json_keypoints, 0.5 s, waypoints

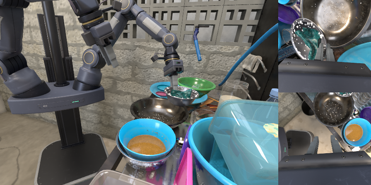R 478 188 1026, -7 40 -91, 99 17 0, 34. L 490 468 892, 45 -12 -88, -86 21 -47, 6. Camera 946 57 1108, -83 42 -37, 44 90 3
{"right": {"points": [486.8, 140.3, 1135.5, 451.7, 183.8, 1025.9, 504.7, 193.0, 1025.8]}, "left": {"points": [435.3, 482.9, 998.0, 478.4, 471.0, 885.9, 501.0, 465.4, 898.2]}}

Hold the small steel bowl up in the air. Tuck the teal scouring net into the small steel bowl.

{"right": {"points": [486.6, 140.9, 1135.4, 451.7, 184.1, 1025.7, 504.7, 193.2, 1025.6]}, "left": {"points": [503.4, 542.8, 944.1, 550.0, 543.8, 833.1, 567.7, 544.7, 842.4]}}
